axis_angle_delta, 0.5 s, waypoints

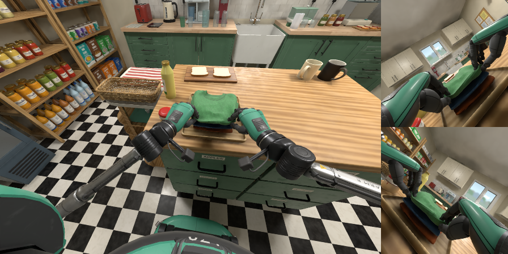R 467 -88 963, 60 30 -74, 67 32 67, 3, tips 16 39 124, 22 57 127, 4 57 127, -13 50 122, -28 51 110. L 468 53 965, 62 -27 -74, -68 28 -68, 0, tips 16 -38 125, 22 -52 126, 3 -50 125, -13 -49 122, -28 -52 110. Base. Head 9 43. Camera 128 12 1309, 64 11 -76, 15 -99 -2

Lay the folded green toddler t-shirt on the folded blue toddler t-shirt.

right position: -0.1 0.0 0.5; rotation: -0.50 0.86 0.02 1.2; gripper: 3.5; thumb: -0.1 -1.8 0.0; index: -0.1 1.3 -0.2; middle: 0.0 1.4 -0.2; ring: 0.0 2.0 0.0; little: 0.0 2.1 0.0
left position: 0.0 0.1 0.5; rotation: 0.08 1.00 -0.04 0.8; gripper: 3.4; thumb: -0.2 1.8 -0.1; index: -0.1 -1.7 -0.1; middle: 0.1 -2.0 0.0; ring: 0.0 -2.0 0.0; little: 0.0 -2.0 -0.1
base: 0.0 0.0 0.0
